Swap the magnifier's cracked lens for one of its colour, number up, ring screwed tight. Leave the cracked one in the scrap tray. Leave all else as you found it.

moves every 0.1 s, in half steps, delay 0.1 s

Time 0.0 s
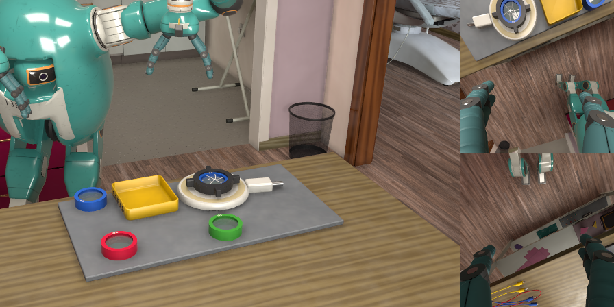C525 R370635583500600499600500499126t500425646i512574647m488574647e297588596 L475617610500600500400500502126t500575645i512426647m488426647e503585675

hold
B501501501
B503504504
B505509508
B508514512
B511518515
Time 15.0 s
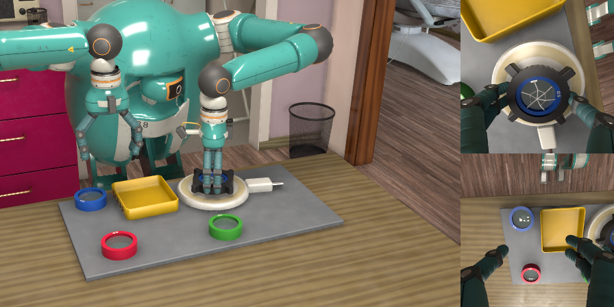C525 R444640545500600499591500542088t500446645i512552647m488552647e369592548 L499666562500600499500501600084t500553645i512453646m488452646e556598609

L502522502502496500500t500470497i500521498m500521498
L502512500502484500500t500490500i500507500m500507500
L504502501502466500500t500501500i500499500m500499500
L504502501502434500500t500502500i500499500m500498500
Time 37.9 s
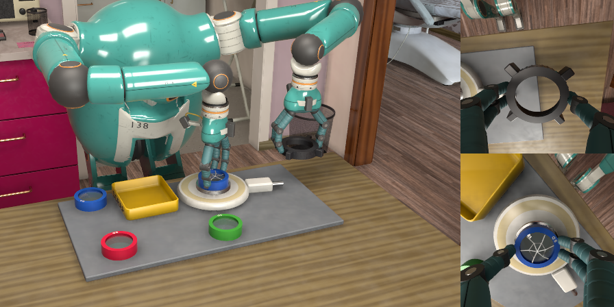C525 R499661563500600500530500595063t500459645i512539646m488539647e426606546 L550653587500600500596500527084t500552645i512452647m488451646e582589653

R452462482500498500500
R416484469500496500500
R396498464500494500500e394494480
R394504465500494500500e391494487
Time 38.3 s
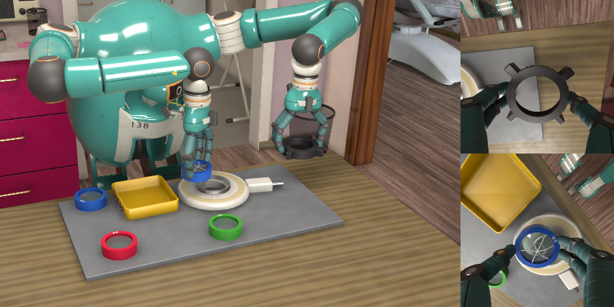C525 R486655558500600500528500596063t500459645i512539646m488539647e416603543 L550653587500600500596500527084t500552645i512452647m488451646e582589654

R398506468500494500500e391496495
R404506469
R427504475500496502500
R452502482
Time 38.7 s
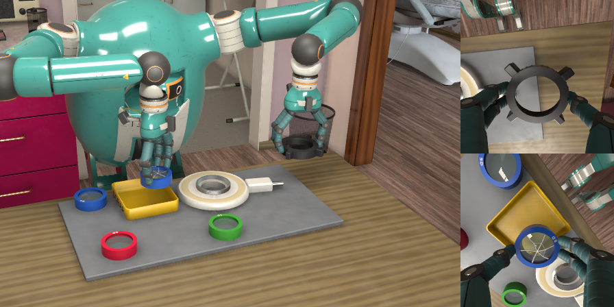C525 R465656551501600500525500597063t500459645i512539646m488539647e392602542 L550653587500600500596500527084t500552645i512452647m488451646e582588654

R479500493
R494500497
R500500500
hold
R500500500
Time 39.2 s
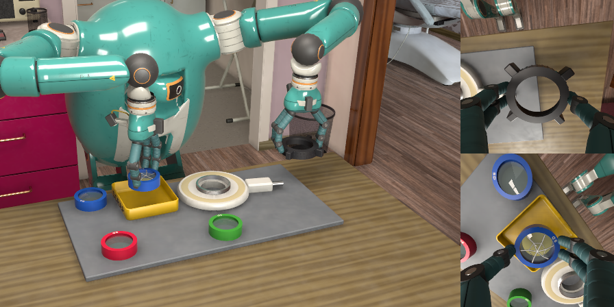C525 R460656550500600500524500597063t500459645i512539646m488539647e386602542 L550653587500600500596500527084t500552645i512452647m488451646e582588654

R502510500
R502522500
R502536500
R502540500
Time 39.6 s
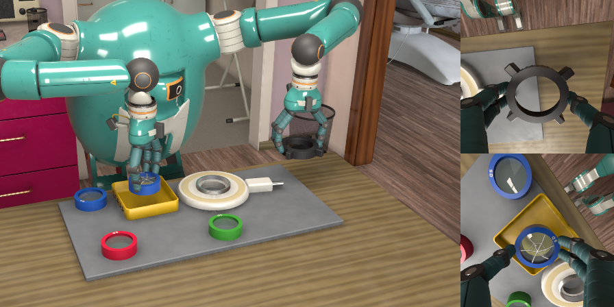C525 R461660550500600500524500597063t500459645i512539646m488539647e386603542 L550653587500600500596500527084t500552645i512452647m488451646e582588654

R502536500
R502526502
R500518502
R500512500
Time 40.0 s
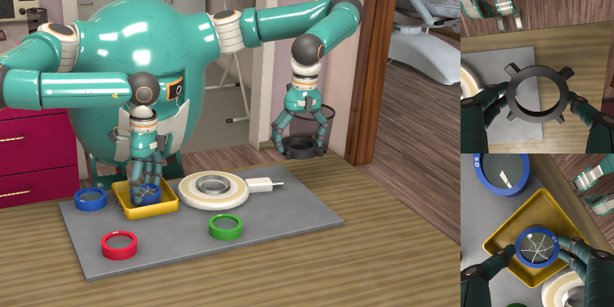C525 R461667550500600500524500597063t500459645i512539646m488539647e387608542 L550653587500600500596500527084t500552645i512452647m488451646e582588653

hold
R500502500
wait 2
Rt500507500i500494500m500494500
R500500500t500501500i500500501m500500501
Rt500499500i500502500m500502500
R500498500t500497500i500503500m500503500
R500486500t500496500i500504500m500504500
